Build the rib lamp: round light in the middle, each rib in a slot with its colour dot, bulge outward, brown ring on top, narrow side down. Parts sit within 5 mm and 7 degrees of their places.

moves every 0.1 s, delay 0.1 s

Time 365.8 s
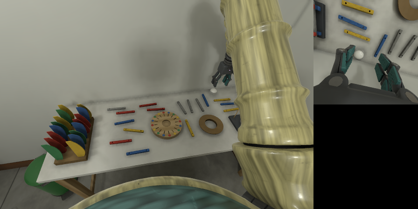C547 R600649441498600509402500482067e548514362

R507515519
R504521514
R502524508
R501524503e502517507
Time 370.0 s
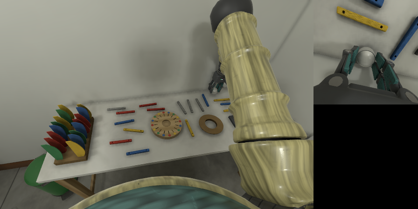C547 R601670452498599511401500483049e552532370

R493475494
R487483491
R483490487
R478496482e482485493
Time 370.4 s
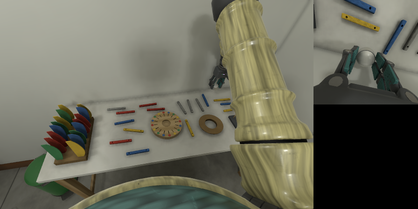C547 R598662449498599511401500483049e550525368

R473498478
R467499474
R462499470
R457499465e474478485
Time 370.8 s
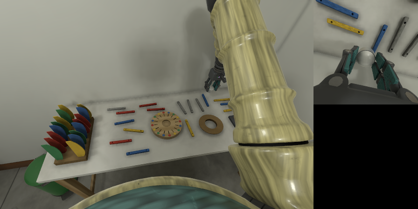C547 R585661438498599511401500483049e540515362

R453499462e471478483
R449499459e471477481
R446499456e472477480
R444499455e472477479
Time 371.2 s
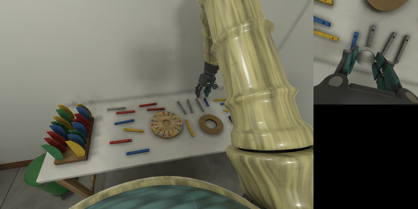C547 R564661421499599511401501483049e528504354

R444499455e472479478
R445500456e474482478
R447500458e475484479
R451499461e477486481
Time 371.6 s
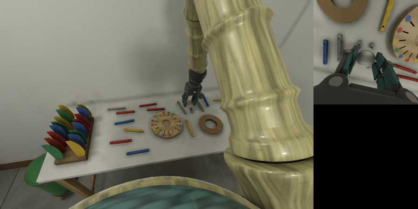C547 R543661403499599511401501483049e519497346

R455499465e480488482
R461500469e483491484
R466500473500500501500e485493486
R471500477e487495489
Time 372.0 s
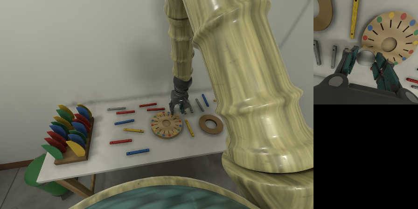C547 R524661387499599510401501483049e509492338

R476501481e490497492
R481504486e495499496
R486506489e499502501
R492508493e503504506
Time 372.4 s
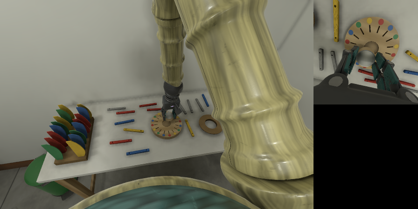C547 R512662378499599510401500483049e504491335

R496509497e506505508
R498508499
R500505500
hold
